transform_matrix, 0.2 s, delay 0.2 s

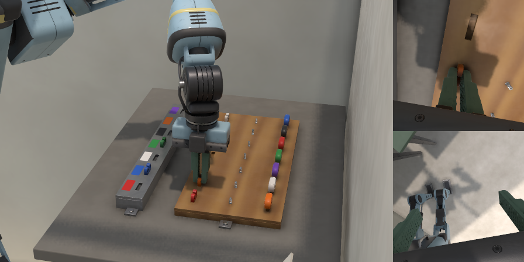R 331 -320 332, 0 0 -100, 0 -100 0, 110. L 486 379 35, 0 0 -100, 83 55 0, 7. Base. Camera 1327 -462 720, -64 63 -44, 70 72 1
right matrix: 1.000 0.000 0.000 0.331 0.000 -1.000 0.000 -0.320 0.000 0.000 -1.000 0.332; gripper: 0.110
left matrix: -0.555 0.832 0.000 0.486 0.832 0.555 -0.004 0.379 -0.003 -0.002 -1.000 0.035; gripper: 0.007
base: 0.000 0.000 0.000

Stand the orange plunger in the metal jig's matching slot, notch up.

left matrix: -0.554 0.832 0.001 0.470 0.832 0.554 -0.005 0.390 -0.005 -0.002 -1.000 0.071; gripper: 0.000
